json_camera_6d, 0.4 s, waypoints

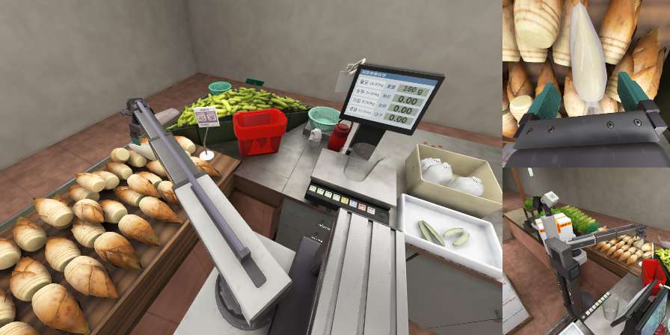R -560 -161 981, -27 62 73, 24 -69 68, 94. Base. Head -62 46. Camera 771, 0 -70 -71
{"arm": {"position": [-0.560, -0.161, 0.981], "rotation": [-0.932, -0.359, -0.042, 0.236, -0.693, 0.681], "gripper": 0.094}, "base": [0.000, 0.000, 0.000], "head": [-1.086, 0.796]}

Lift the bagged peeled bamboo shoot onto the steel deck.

{"arm": {"position": [-0.560, -0.143, 1.000], "rotation": [-0.929, -0.367, -0.051, 0.236, -0.693, 0.681], "gripper": 0.094}, "base": [0.000, 0.000, 0.000], "head": [-1.084, 0.795]}
